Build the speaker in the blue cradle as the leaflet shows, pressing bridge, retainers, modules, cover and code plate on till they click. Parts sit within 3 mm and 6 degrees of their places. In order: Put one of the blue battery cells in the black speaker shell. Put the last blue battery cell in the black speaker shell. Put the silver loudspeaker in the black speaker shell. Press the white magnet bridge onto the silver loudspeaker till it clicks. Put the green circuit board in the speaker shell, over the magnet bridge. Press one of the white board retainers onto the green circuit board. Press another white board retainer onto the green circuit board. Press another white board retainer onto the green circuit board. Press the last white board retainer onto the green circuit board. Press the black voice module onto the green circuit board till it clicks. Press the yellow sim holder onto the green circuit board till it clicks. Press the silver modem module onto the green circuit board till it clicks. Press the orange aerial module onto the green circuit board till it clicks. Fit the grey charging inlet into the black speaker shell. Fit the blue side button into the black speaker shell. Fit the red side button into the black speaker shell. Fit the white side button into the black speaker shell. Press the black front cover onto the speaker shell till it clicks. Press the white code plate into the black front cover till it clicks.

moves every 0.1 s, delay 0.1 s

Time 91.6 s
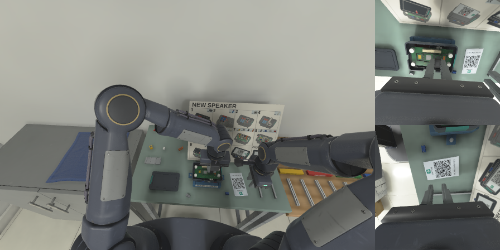C547 R566657316500600500504500600021e570533271 L526655328500600500600500492014e463551313

L500502500
L500505501500499500500
L500507500
L499508499
L499507499
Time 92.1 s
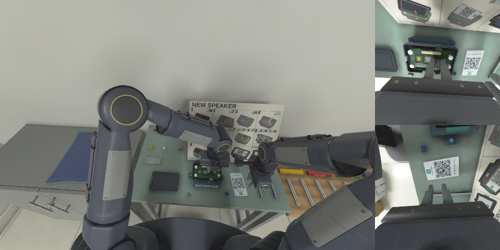C547 R566657315500600500504500600021e569533271 L526657329500600500600500493014e464552314

L499505499
hold
hold
L500505499
L500508499
L500511499
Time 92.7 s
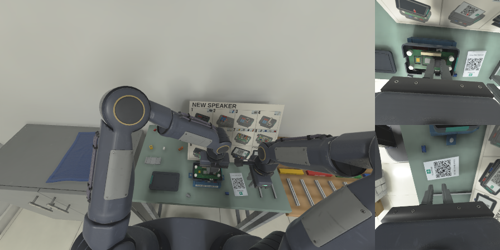C547 R566657316500600500504500600021e570533271 L526659329500600500600500493014e465553315

L500514499
hold
hold
L499510499
L499505499
L499501499
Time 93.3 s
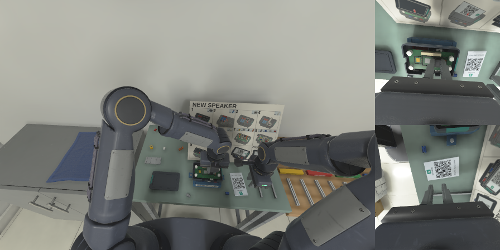C547 R566657316500600500504500600021e570533272 L526659329500600500600500493014e466553315

L499497499
hold
L500497499
hold
hold
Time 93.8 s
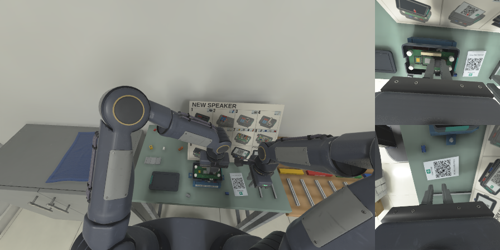C547 R566657316500600500504500600021e570533271 L526658329500600500600500493014e465552314

hold
L499500499500500500510
L499502499500500500505
Le499504503
hold
hold
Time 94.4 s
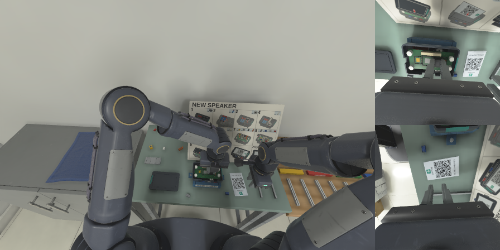C547 R566656315500600500504500600021e570533271 L526659329500600500600500493020e465553315

hold
hold
hold
L498493500
L495487502500499500505
L481488509500497500500
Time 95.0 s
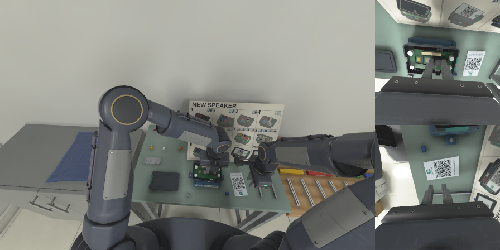C547 R566656315500600500504500600021e570533271 L526657329500600500600500493019e464552315

L464493518500496500500
L451497526500493500500
L443499530500490500500
L440501532500487500500
L440503532500486500500e465501498
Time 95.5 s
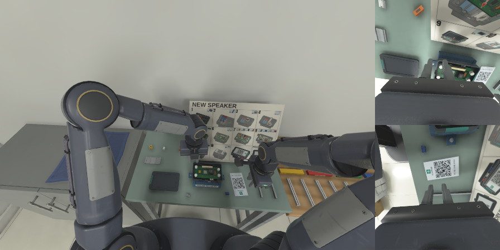C547 R566656316500600500504500600021e570533271 L503654342500600500600500507024e449549312

L441505532500487500500e468504500
L440506533501487501500e471506500
L442508532501487501500
L443510531500488500500
L450511527500491500500
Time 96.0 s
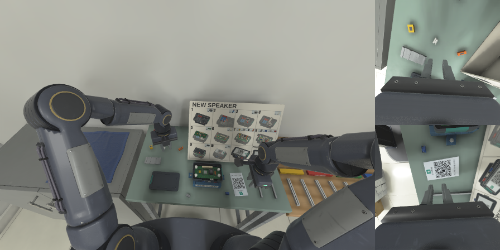C547 R566656315500600500504500600021e570533271 L471658360500600500595500531024e432551312

L457511522500494501500
L468508517
L477506512501499500500
L485505508501499500500
L490503505
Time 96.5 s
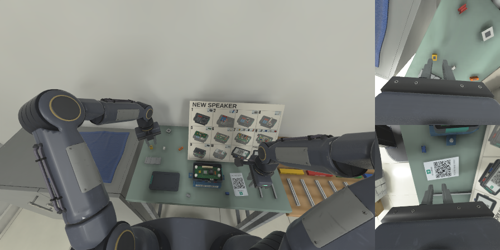C547 R566656315500600500504500600021e570533271 L452663370500600500592500539024e424556314

L495501502
L497500501
hold
hold
hold
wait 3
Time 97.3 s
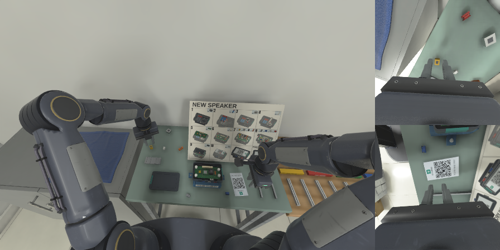C547 R566656315500600500504500600021e570533271 L450664372500600500592500539024e423558315

L501499499
hold
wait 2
L500502496
L501506494
L501510494500501500500
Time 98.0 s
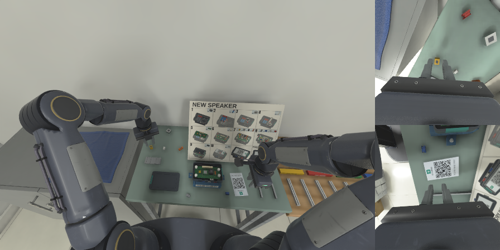C547 R566656315500600500504500600021e570533271 L450665371500600500592500539024e424557315

L502513496
L501511497
L500507498
hold
hold
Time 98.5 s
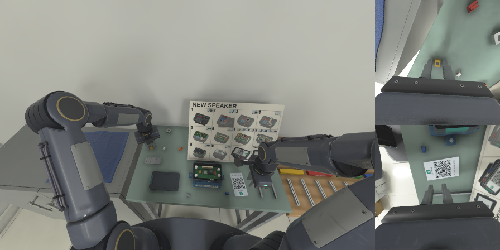C547 R566656315500600500504500600021e570533271 L450670370500600500592500538024e424559317

L500499499500500500482
hold
hold
hold
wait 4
L500493499
